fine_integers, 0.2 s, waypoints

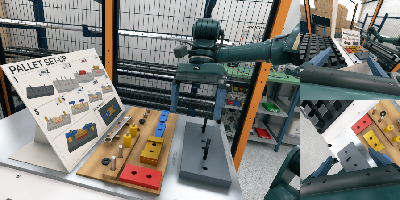R 427 -260 178, 23 28 -93, 41 -90 -17, 110. L 439 278 287, 31 -95 -7, -95 -31 3, 110. Base. Camera 751 78 376, -46 -81 -37, -88 46 8
42667,-26036,17821,-28196,-5763,-4247,11000,43853,27801,28675,15080,-10611,13784,11000,0,0,0

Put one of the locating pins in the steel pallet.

43519,-28004,17540,-29732,-3496,-4633,11000,43859,27806,28669,15078,-10611,13783,11000,2,0,0
